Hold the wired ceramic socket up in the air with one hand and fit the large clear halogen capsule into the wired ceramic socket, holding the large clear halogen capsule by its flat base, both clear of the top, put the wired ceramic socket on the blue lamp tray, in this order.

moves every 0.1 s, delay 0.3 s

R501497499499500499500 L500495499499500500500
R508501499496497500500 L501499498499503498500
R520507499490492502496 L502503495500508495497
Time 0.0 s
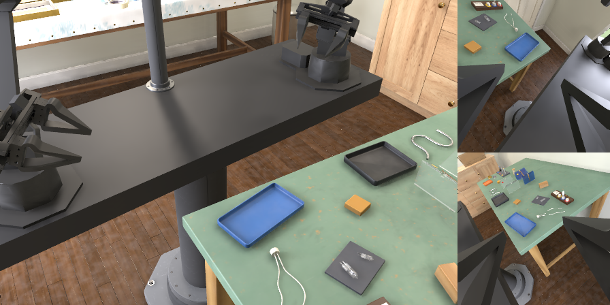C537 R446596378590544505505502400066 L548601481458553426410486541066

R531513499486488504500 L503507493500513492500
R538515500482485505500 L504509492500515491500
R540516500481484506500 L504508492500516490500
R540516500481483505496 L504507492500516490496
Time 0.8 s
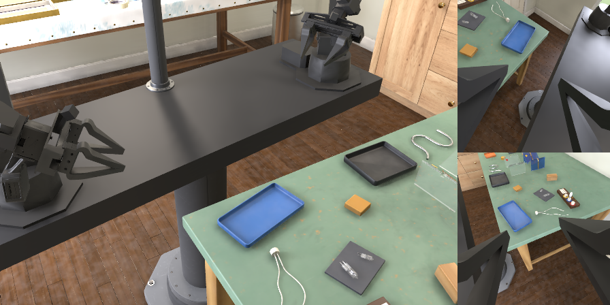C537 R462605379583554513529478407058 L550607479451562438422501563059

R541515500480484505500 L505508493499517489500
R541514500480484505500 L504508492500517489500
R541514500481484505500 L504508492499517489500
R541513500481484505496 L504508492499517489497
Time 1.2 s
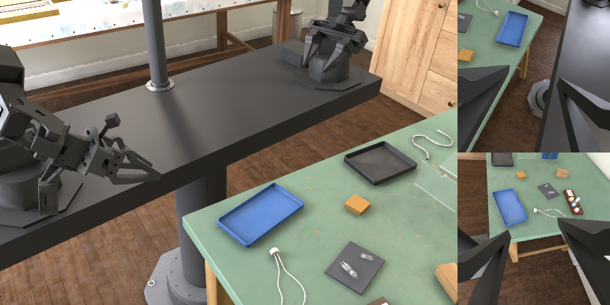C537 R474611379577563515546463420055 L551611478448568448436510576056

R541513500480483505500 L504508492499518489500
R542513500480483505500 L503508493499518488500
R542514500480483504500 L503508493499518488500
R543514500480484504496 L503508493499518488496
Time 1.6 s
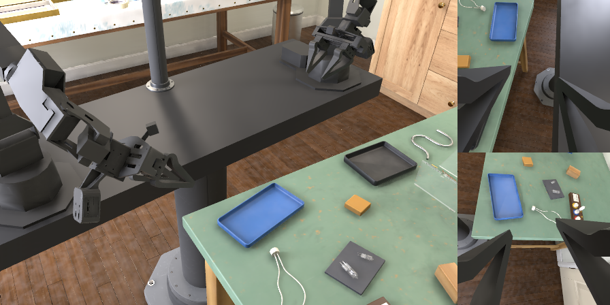C537 R484616379570570515560454435051 L552615477448574457451516586053

R543514500480484504500 L502508493499518489500
R543513500481484504500 L503508492499518489500
R543513500481484504500 L503508492499518489500
R543512500481484504496 L503508492499518488497
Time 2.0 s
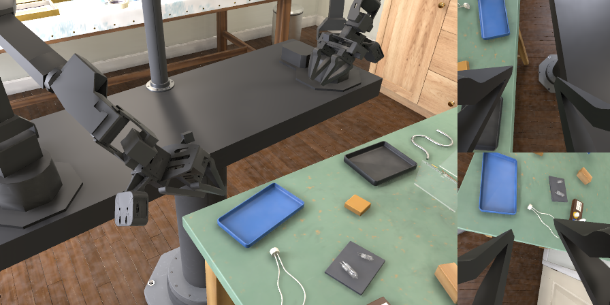C537 R497622379562578511574446460047 L554619476451581468474522594049

R542512501481484505500 L503508492499518488500
R542512502481484505500 L503508492499518488500
R542512502481484505500 L503508492499518488500
R542512502481484505497 L503508492499518488496
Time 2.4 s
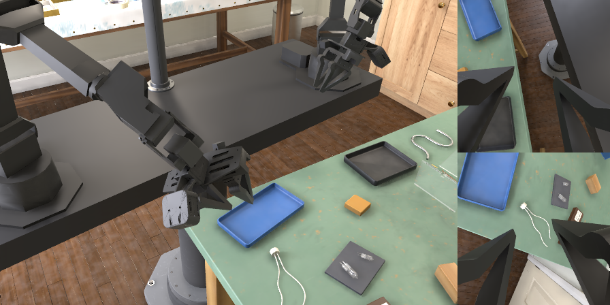C537 R509628379555583506583446484043 L555623474456587476495524597046

R543511502481484505500 L503508492499519489500
R543511502481484504500 L503508492498519489500
R543511502481483504500 L503508492498518489500
R543511502480483504496 L503508492498518488497
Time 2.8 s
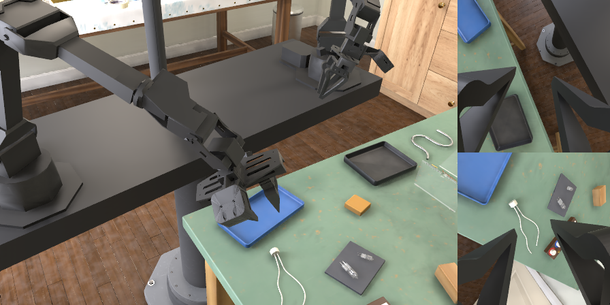C537 R521634379549587498587452509040 L556627473464592484517523596042

R543510502480483505500 L502508492499518488500
R543510502480483505500 L502508491499518488500
R543509502480484505500 L503507491499518488500
R543510501481484504500 L503507491499519488497
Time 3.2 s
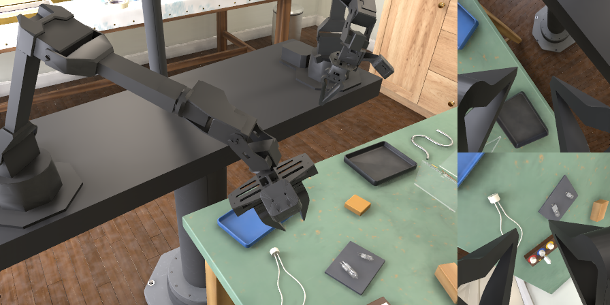C537 R533639380544589488586462533036 L558630471473596490538520590039

R542512500482485504500 L503507491499519488500
R541516498484487503496 L503508491498518488500
R536520495488491502500 L503508490498518488500
R530523491 L503507489497518489500
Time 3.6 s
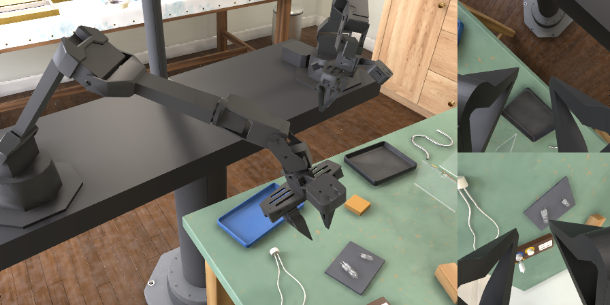C537 R546645380541589478581476554036 L559634470484599494557514581036

R521518490 L502505489497515491500
R513508492 L500501491497510494497
L499498493498505497497
hold
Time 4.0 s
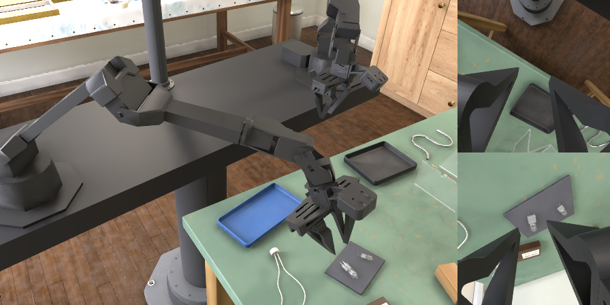C537 R555654378540588473577484562032 L560638468495600496572507569036

L498496494498501500500
hold
hold
hold
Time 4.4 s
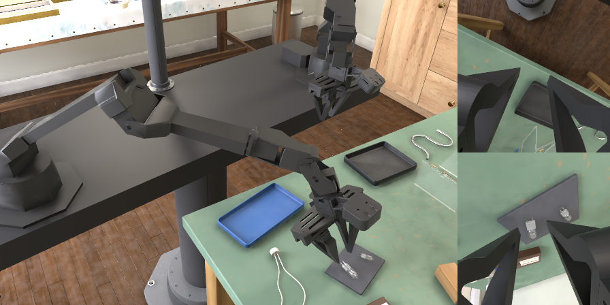C537 R556657377539588473577485562032 L560638467498600495575505566033

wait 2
R504491494
R505494491499500498495
R506497490
R507499491500500498494
R507498494
R507496495
hold
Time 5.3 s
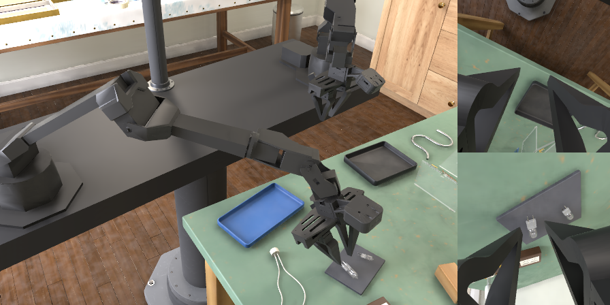C537 R556658376539588472577485562022 L560638467498600495575505566033

R505491497
hold
hold
L499496496
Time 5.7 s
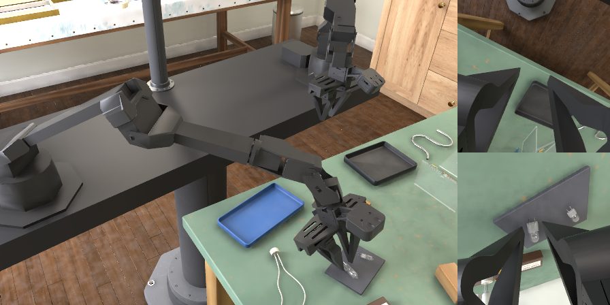C537 R557660375539588473577485562022 L560638467498600495575505566033

hold
hold
R505491497
R505492497499500498495
R505492496
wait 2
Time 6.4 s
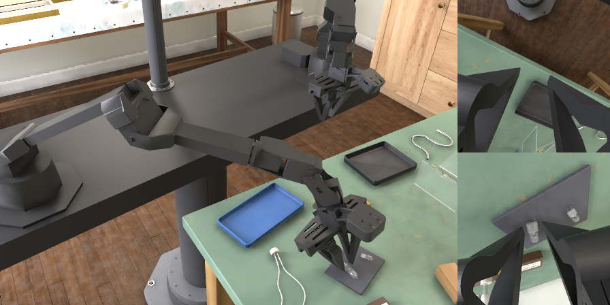C537 R557660375539588473577485562022 L560638467498600495575505566033

R504490497499500498483
hold
hold
hold
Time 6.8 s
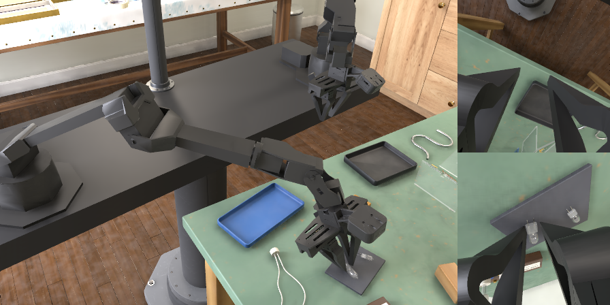C537 R558661375539588473577485562011 L560638467498600495575505566033

hold
hold
hold
hold
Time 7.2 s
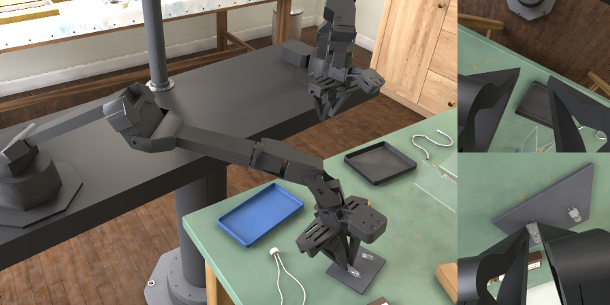C537 R558661375539588473577485562011 L560638467498600495575505566033

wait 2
R502478499499500497500
R501465500498500496500
R500452501
R500441504498500495500
R500437518497499495500
R499442533496498495500
R497452548495497497500
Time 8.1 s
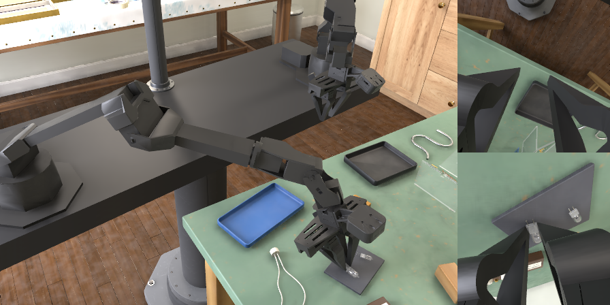C537 R556660375538588472577486562011 L560638467498600495575505566033

R497461556495496498500
R497465559495496499500
R497468560495496499500
R496479560495496501500
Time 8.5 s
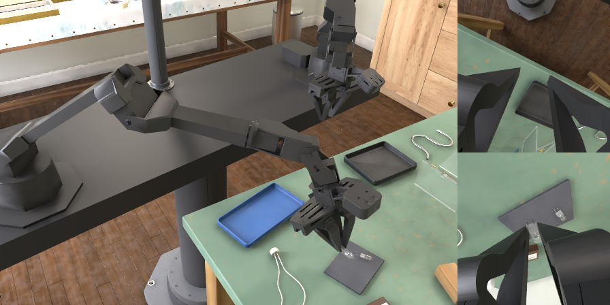C537 R554654382537588471577488563011 L560638467498600495575505566033

R497490558495496502500
R499494551496496502500
R502500542497497502500
R508508528
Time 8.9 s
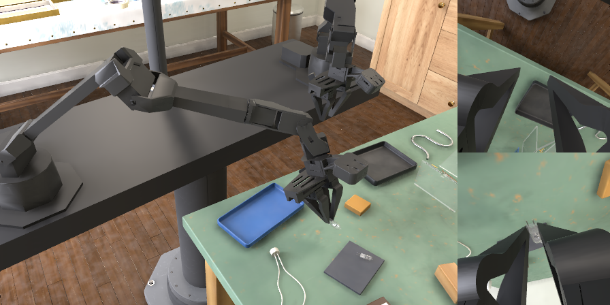C537 R552654402533589468575496566011 L560638467498600495575505566033

R511512515
R511508506
hold
hold
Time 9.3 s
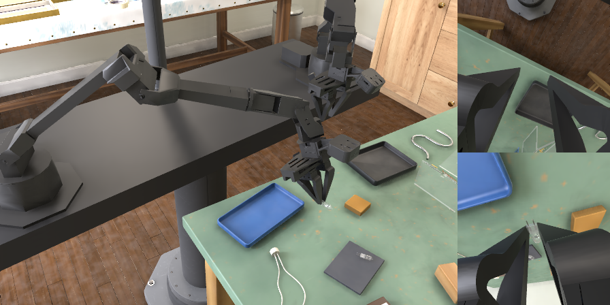C537 R552656414531589466573501569011 L560638467498600495575505566033

hold
hold
hold
hold
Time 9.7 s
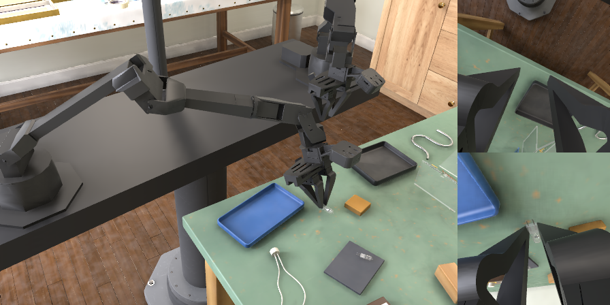C537 R553661415530589466573501569011 L560638467498600495575505566033

R505492502
R506495503
R506495503
R506495503
R506492502
R505491501500500498510
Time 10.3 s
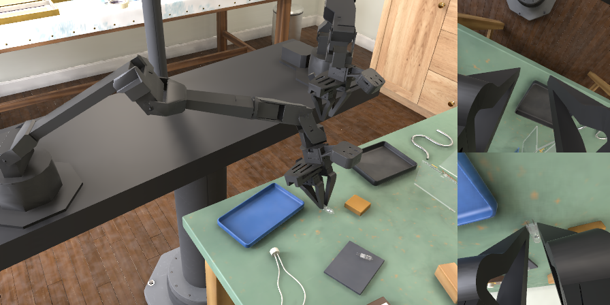C537 R554662415531589466573501569011 L560638467498600495575505566033

R504491501500500498508
hold
R504490501500500498504
hold
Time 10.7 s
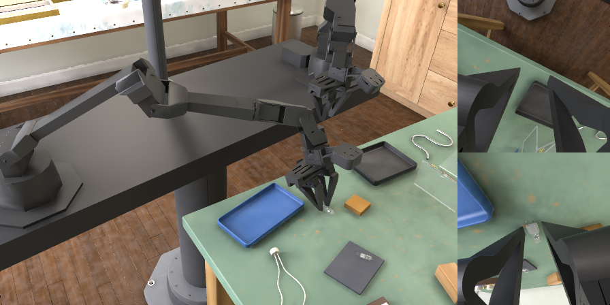C537 R554662416530589466573501569021 L560638467498600495575505566033

hold
hold
hold
R504467503500500496500 L499494497
R503447504500500495500 L499492498498500501500
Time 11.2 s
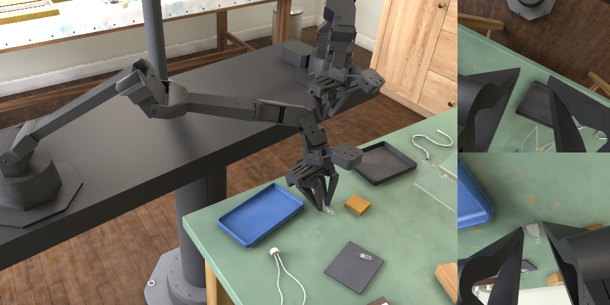C537 R554662416530589466573502568023 L560638467498600495575505566033

R499434502502501494500
R495424498504503492503 L499493495
R484432487509506491500 L495498478
R473447476514509492504 L490504458498500502500
R464460466518511492500 L486510442
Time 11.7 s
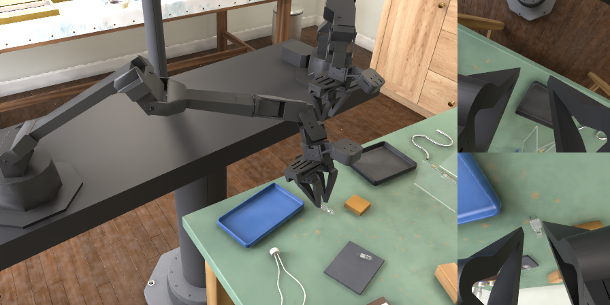C537 R553658416529589466573502568023 L560638467497600495575505566033

R460467461520512492504 L485512435499500503500
R458471461521512492500 L485511433
R457473461521513493505 L485510432498500503500
R457475461520513493500 L484509432
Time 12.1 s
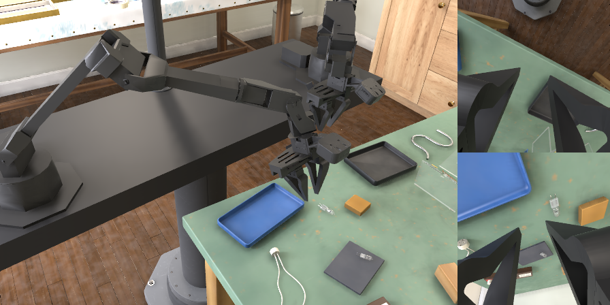C537 R541650408528593478580490559033 L557641453496600494575507566033

R458478461520514493500 L484509432498499503500
R465489462518513494500 L487512436498500503500
R475502463516512496500 L492517443497500502500
R490511469511508497500 L499522455
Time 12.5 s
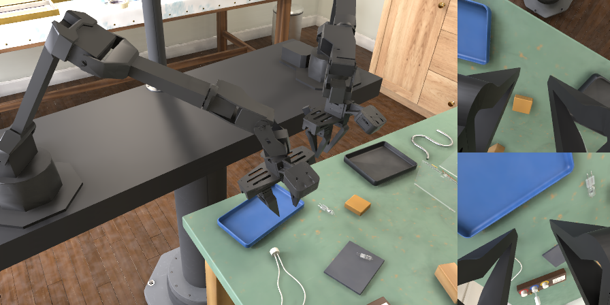C537 R527650397528596495587477544038 L552645433493600494575509566033

R503513476 L504524467
R507513485 L505517479
R508507492
L502497492498500501500
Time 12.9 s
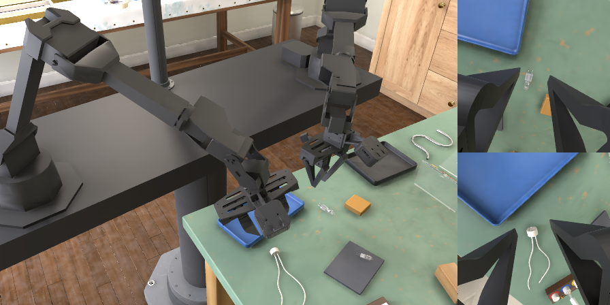C537 R520654387530595506590470532038 L550653419492599493574511566033

hold
R506493497
L501492496
hold
